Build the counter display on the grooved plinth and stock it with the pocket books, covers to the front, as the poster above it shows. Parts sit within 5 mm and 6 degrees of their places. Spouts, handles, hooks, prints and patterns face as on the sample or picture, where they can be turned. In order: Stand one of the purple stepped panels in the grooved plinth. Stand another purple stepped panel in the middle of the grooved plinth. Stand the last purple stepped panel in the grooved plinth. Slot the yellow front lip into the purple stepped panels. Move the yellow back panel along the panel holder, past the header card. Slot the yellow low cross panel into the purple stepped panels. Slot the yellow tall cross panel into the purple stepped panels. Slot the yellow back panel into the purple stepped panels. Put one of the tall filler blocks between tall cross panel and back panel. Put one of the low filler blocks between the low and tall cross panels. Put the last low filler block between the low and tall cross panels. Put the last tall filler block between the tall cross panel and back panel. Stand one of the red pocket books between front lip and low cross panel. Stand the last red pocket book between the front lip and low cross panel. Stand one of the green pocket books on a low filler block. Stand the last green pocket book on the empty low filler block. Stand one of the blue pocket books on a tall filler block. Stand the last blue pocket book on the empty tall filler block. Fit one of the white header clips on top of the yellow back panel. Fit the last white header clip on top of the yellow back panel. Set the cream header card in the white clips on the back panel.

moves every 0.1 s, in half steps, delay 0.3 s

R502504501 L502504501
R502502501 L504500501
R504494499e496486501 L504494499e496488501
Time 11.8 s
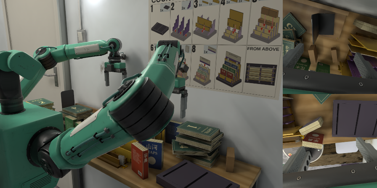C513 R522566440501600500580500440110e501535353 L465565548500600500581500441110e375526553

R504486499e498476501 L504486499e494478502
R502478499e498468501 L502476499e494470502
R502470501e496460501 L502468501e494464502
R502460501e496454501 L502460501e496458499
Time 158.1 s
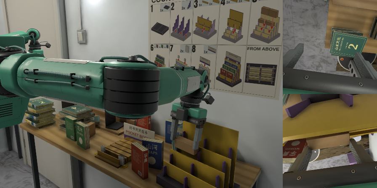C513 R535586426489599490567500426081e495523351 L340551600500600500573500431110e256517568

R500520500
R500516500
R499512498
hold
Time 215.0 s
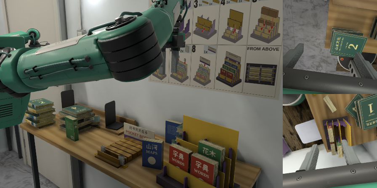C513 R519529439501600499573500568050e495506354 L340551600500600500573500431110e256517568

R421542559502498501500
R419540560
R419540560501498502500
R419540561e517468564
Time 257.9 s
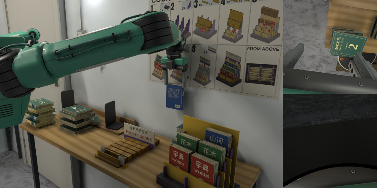C513 R538550505509599511579500439081e507497409 L340551600500600500573500431110e256517568

R499454496502498499500e494480502
R496448486500490500500e494482491
R495442474500480500500e494484479
R490462449502458499500e499496451
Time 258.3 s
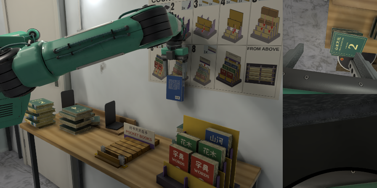C513 R537540505509599511579500439081e506493409 L340551600500600500573500431110e256517568

R484490426502438499500e502514425
R486504417502430499500e501522421
R488506418500428500500
R489506422500428500500
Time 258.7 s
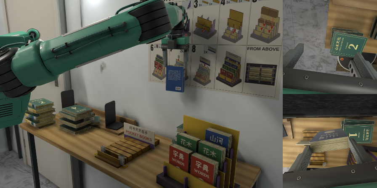C513 R536530499507599513589499455081e505490404 L340551601500600500573500431110e256517568

R490506424500428500500
R492506425500428500500e493522446
R495506429502426499500e493520452
R498506432502426499500e493520458
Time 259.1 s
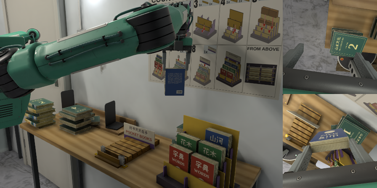C513 R533531480498599514599500515081e505498383 L340551600500600500573500431110e256517568

R502506433500428500500e492518465
R503506437499428498500e491514467
R506506438501428498500e492512471
R509506442502428499500e494512477
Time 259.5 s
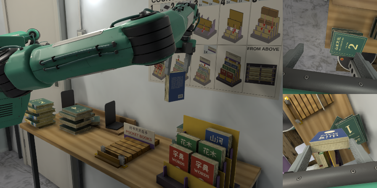C513 R533532466491599512580500560081e504502375 L340551600500600500573500431110e256517568

R511506443502428499500e494512479
R512508447501428498500e495510483
R515506448501428498500e496510486
R518506452500426500500e494506487
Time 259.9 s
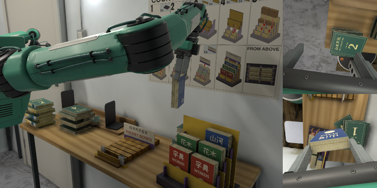C513 R535534452487599505536500593081e502505369 L340551600500600500573500431110e256517568

R523506454502426499500
R524506458502428499500
R525512462501432498500
R519528472501450498500
